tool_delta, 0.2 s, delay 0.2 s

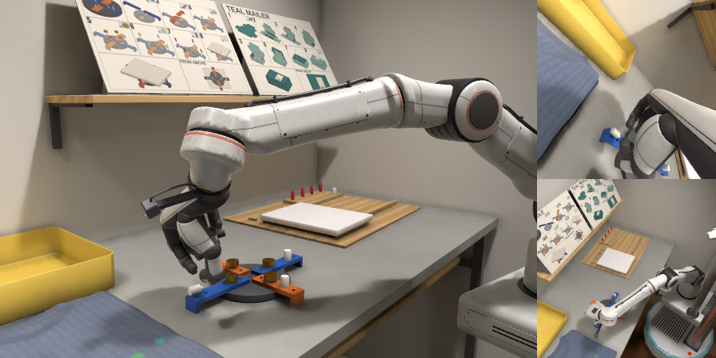R -118 306 731, 21 96 17, -63 0 78, 12, tips 24 43 154, 24 91 157, 9 62 105, -14 57 94, -30 55 84. Base. Camera 358, 0 18 98, 100 0 0

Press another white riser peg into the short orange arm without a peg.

R508500507501501500499t500500500i500500500m500500500r500500500l500500500 B500500500
